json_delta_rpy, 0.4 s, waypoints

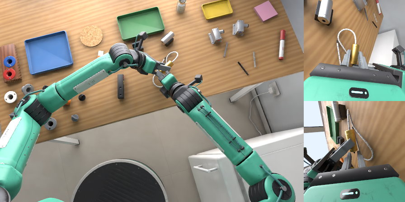R 657 63 48, 38 68 -62, -18 -61 -77, 19. L 699 58 50, 35 -69 -63, -36 -73 59, 24. Camera 359 -42 1023, 19 9 -98, 42 -91 0

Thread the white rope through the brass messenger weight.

{"right": {"position": {"x": 4.0, "y": 2.5, "z": -3.0}, "rotation": {"roll": 0.0, "pitch": -0.1, "yaw": -0.1}}, "left": {"position": {"x": -0.2, "y": -0.6, "z": 1.5}, "rotation": {"roll": -0.1, "pitch": -0.1, "yaw": 0.0}, "grip": 0.01}}
